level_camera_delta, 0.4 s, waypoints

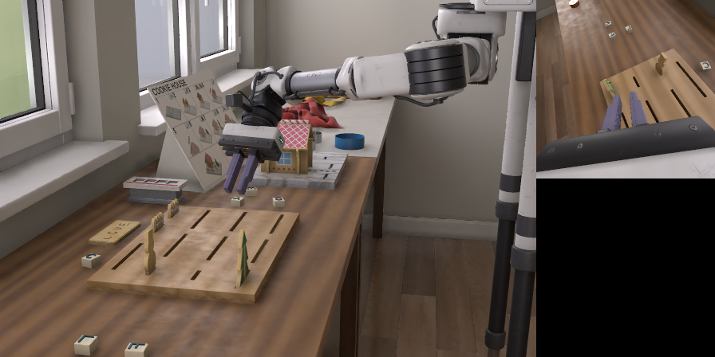R -61 351 1252, -30 71 -64, -90 0 43, 16. Base. Camera 511, 0 26 97, 100 0 0

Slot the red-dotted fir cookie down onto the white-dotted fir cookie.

R515517430499476500500 B500500500
